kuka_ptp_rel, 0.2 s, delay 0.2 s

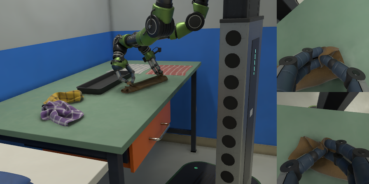R joints -23 11 70 -23 -112 -101, 370 -90 858, -61 9 -79, -23 93 28, 0, tips 0 -3 144, 12 11 145, -12 8 147. L joints -18 12 69 -32 -102 -120, 400 159 855, -62 9 -78, 48 83 -29, 0, tips 0 3 145, 12 -8 147, -12 -10 146. Torso joints 762. Base. Camera -454 1241 1204, 57 -77 -28, -81 -58 -5

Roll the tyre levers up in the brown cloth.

R: PTP_REL {A1 0.12, A2 0.28, A3 -0.55, A4 0.10, A5 0.19, A6 -0.17}
L: PTP_REL {A1 0.15, A2 0.70, A3 -1.27, A4 0.31, A5 0.32, A6 -0.37}
